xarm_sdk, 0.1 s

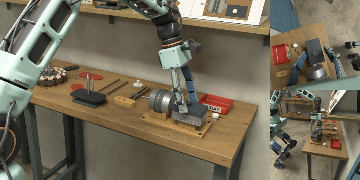R 603 -173 96, 0 -35 -94, -100 -1 0, 77. Base. Camera -235 -473 511, 79 47 -40, 52 -86 2
arm.set_servo_cartesian([602.9, -172.5, 95.9, 179.8, -20.7, -89.3])
arm.set_gripper_position(471)
base.move(0.0, 0.0, 0.0)

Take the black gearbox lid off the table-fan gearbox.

arm.set_servo_cartesian([602.9, -172.5, 93.6, 179.8, -20.7, -89.3])
base.move(0.1, 0.0, 0.0)
